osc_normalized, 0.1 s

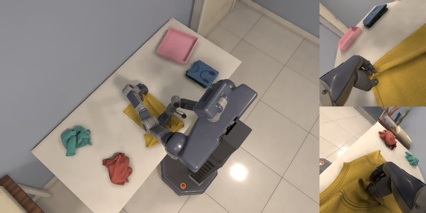R 292 33 23, 0 0 -100, 2 100 0, 19, tips 15 31 124, 21 65 126, 4 65 125, -13 65 122, -28 65 110. L 578 -46 23, 1 0 -100, 8 100 0, 17, tips 15 -31 125, 21 -62 125, 4 -64 125, -12 -63 122, -28 -67 110. Base. Camera -60 551 1747, 25 -32 -91, -75 -66 2

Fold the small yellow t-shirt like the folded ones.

[0.002, 0.021, 0.002, 0.000, 0.000, 0.000, 0.48, -0.001, 0.010, -0.002, 0.000, 0.000, 0.000, 0.000, 0.000, 0.000, 0.000, 0.000, 0.000, 0.002, 0.009, 0.000, 0.001, 0.022, 0.001, 0.000, 0.000, 0.000, 0.44, 0.001, -0.014, 0.001, 0.000, 0.000, 0.000, 0.002, 0.007, -0.002, 0.000, 0.000, 0.000, 0.004, -0.007, -0.005, 0.000, 0.000, 0.000]
